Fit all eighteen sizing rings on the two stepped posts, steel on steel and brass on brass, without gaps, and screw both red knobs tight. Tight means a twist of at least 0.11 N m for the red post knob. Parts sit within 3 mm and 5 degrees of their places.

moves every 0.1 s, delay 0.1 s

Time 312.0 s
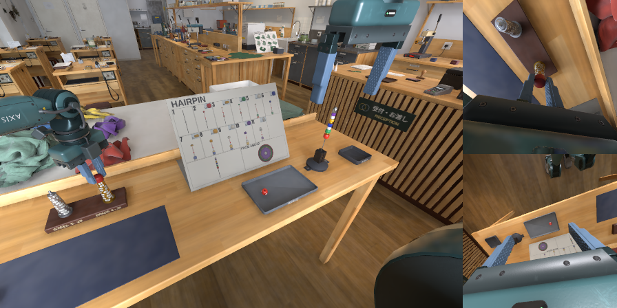C536 R549528333500600500407500464110e603493285 L407595353499600501541500591022e401528278

L502500498499555500500
L502500498498555500500
L501500497498555501500
L501500497499555501500
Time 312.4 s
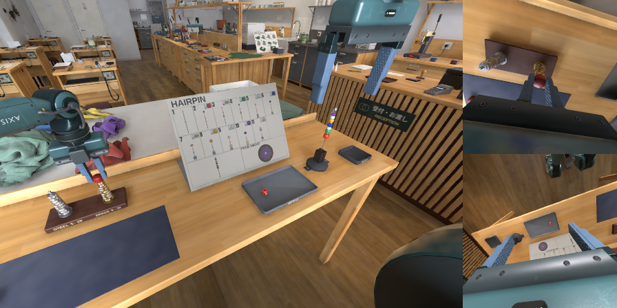C536 R549528333500600500407500464110e603493285 L407595353500600501593500537022e400530278

L501501497499555500500
L501501497499555501500
L500501497499554501500
L500501497498554501500
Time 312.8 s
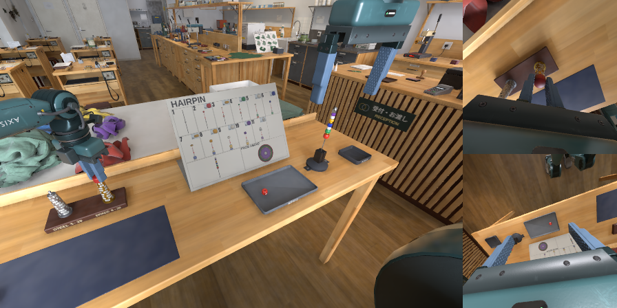C536 R549529333500600500407500464110e603493285 L408595353500600502592501460022e399532277

L500501497498555501500e502500502
L500501497499555501500
L500501498499555501500
L499501498499555501500
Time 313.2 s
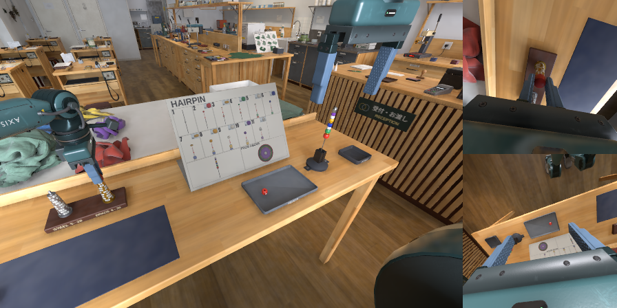C536 R549528333500600500407500464110e602493285 L408595353501600501537501407022e399532277

L499501498499554501500
L499501498499554501500
L499501498499555501500
L499501499499554501500
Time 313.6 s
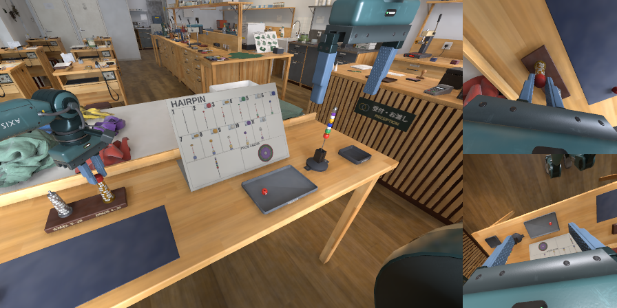C536 R549528333500600500407500464110e602493285 L408595352500600501461501408022e399534277

L499501499499545500500
L500501499499534500500
L500501499499528501500
L500501499499526501500
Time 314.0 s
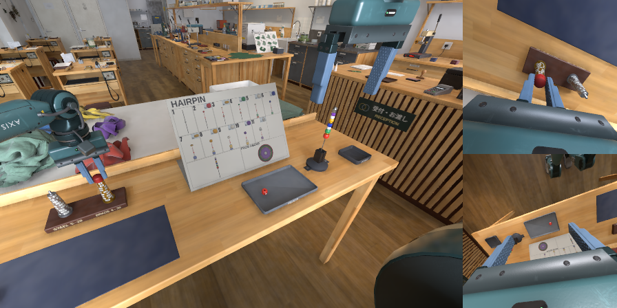C536 R549528333500600500407500464110e603493285 L408595352501600500416501445022e398535277

L500501499499518501500
hold
hold
L500501499500500500510
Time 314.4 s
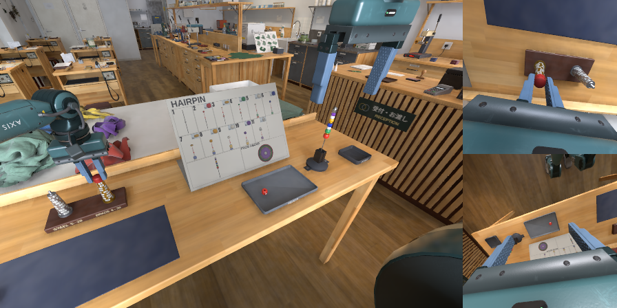C536 R549528333500600500407500464110e603493285 L408595352500600500407500463022e398535277

L500501499500500500509
L500500500
hold
hold
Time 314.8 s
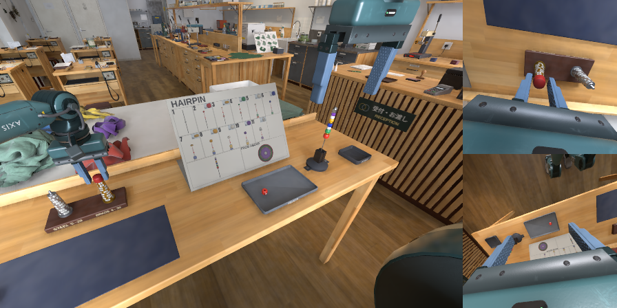C536 R549528333500600500407500464110e603493285 L408596352500600500407500464031e398535277

L500494500
L500487500
L504480494500496500500
L509478485500492500500
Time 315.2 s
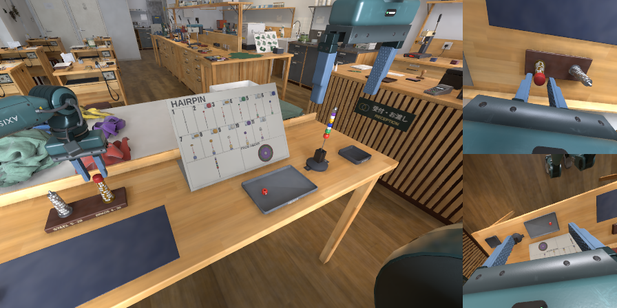C536 R549528333500600500407500464110e603493285 L408592352500600500407500463031e398534277

L513485471500487500500e478482478
L516494458500483500500
L506505452500482499500
L490513452500481499500
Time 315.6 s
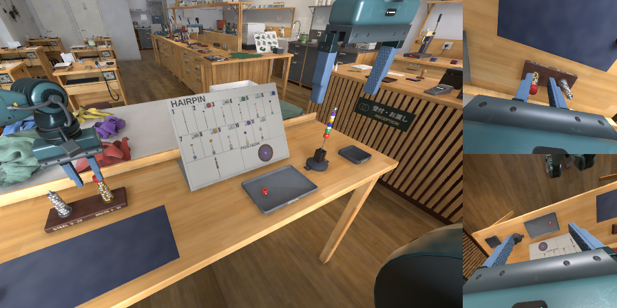C536 R549528333499600500407500464110e602493285 L413587338500600501416500445031e390527269

L477518455499481499500
L473520456499481500500
L472519457499482500500
L471519457499482500500
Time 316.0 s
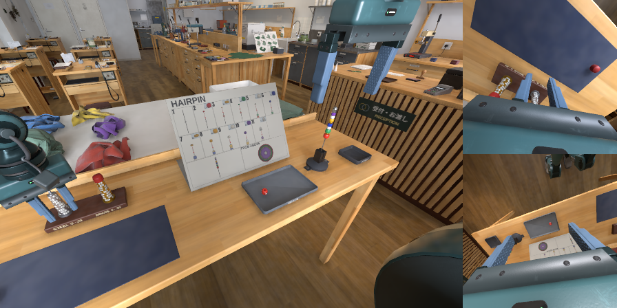C536 R549528333499600500407500464110e603493285 L404594320500600500434500425031e377529252

L471519457500481499500
L471520457500481499500e485507454
L471519457500482500500e488509453
L472519458500482500500e492511456
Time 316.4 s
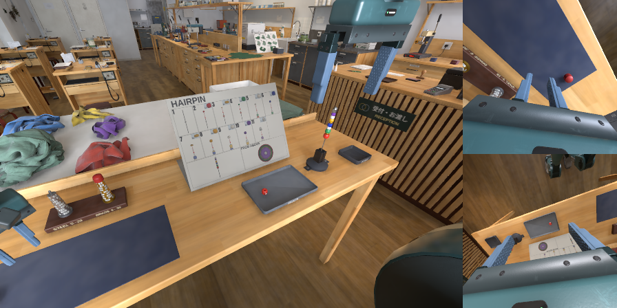C536 R549528333500600500407500464110e603493285 L391602302501600501457501410031e369533233

L475519462499481500500
L479517468499481500500
L486516479500484500500
L493515489500487500500
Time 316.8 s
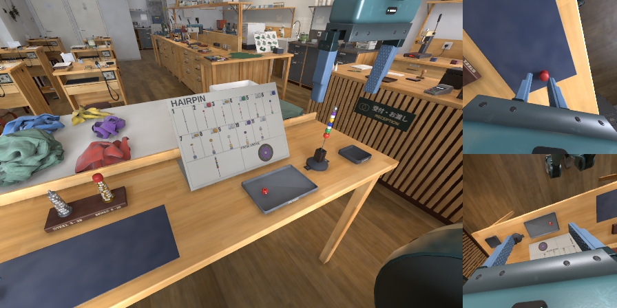C536 R549528333499600500407500464110e602493285 L381609287500600500482500402031e366537216

L497510496500492500500
hold
hold
hold
L500508501
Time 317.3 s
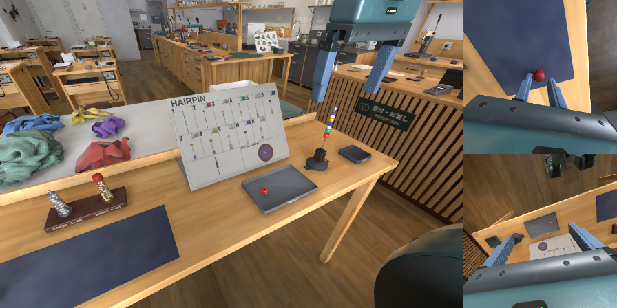C536 R549528333500600500407500464110e602493285 L380612286500600501492501400031e366539213

L499515501
L499515501499500500500
L500510501
hold
